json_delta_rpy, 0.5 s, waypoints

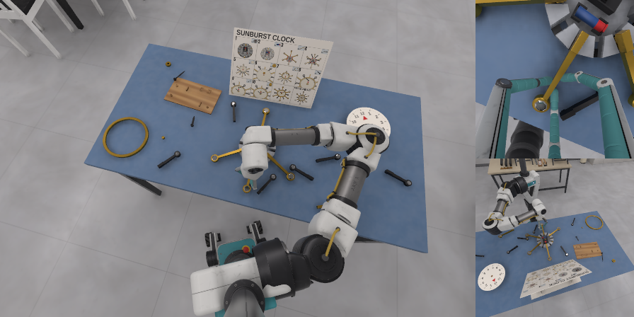R 387 -127 840, 9 -2 -100, -47 -88 -2, 18, tips 0 -10 198, 16 8 199, -16 8 199. Base. Camera 140 -19 1753, 35 -8 -93, -22 -98 0

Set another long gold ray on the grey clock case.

{"arm": {"position": {"x": 0.4, "y": 0.2, "z": 2.5}, "rotation": {"roll": 0.0, "pitch": 0.1, "yaw": 0.0}, "grip": 0.14, "thumb": {"thumb_x": 0.0, "thumb_y": -4.2, "thumb_z": 0.0}, "index": {"index_x": 3.2, "index_y": 1.8, "index_z": 0.1}, "middle": {"middle_x": -3.3, "middle_y": 1.7, "middle_z": 0.5}}, "base": {"forward": 0.1, "left": 0.0, "turn_left": 0.0}}
